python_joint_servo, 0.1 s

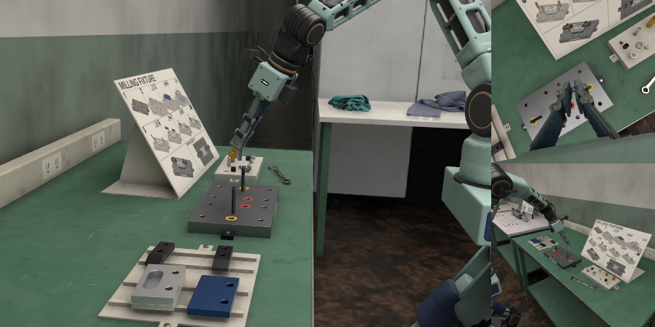R joints 64 37 81 118 -72 50 -109, 555 -51 148, 45 -15 -88, -31 -95 0, 8. Torso joints 321. Base. Camera 413 1092 387, 11 -96 -25, -99 -12 3
arm.servo_j([1.125, 0.638, 1.414, 2.056, -1.257, 0.865, -1.894])
arm.gripper.move(0.008)
torso.move(0.321)
base.move(0.000, 0.000, 0.000)

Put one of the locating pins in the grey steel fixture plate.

arm.servo_j([1.036, 0.603, 1.420, 2.112, -1.262, 0.859, -1.774])
arm.gripper.move(0.000)
torso.move(0.322)
